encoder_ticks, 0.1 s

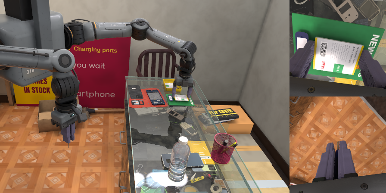R joints 125 39 -119 116 -74 22 -15, 439 -201 1109, 0 0 -100, -1 -100 0, 9. L joints 100 51 -121 52 -75 19 37, 547 564 988, 0 0 -100, 82 57 0, 79. Torso joints 459. Base. Camera 1005 -709 1723, -42 76 -50, 85 52 9
3476,2487,699,3372,1211,2296,1875,9,3189,2630,668,2640,1189,2267,2465,79,459,0,0,2048

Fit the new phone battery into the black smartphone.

3476,2488,699,3374,1211,2295,1876,0,3229,2686,669,2751,1185,2229,2397,76,460,0,0,2048
